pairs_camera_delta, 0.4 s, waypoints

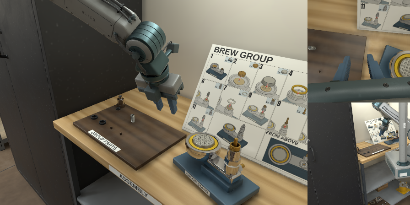R 36 13 701, 24 63 73, 85 23 -47, 34. Camera 468, 0 -89 -45

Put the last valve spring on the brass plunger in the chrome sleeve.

position x=-97 y=-12 z=+123 rotation rx=+0.7 ry=-16.5 rz=-7.8
